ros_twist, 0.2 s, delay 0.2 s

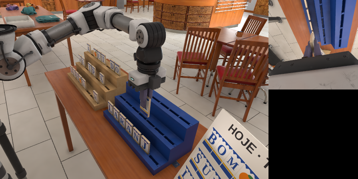R 588 -327 235, 0 0 -100, 100 0 0, 7. Base. Camera 269 -709 592, 49 69 -52, 82 -57 2

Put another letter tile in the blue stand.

twist: {linear: {x: -0.007, y: -0.093, z: -0.202}, angular: {x: 0.00, y: 0.00, z: 0.00}}
gripper: {position: 0.000}
cmd_vel: {linear: {x: 0.000, y: 0.000}, angular: {z: 0.00}}
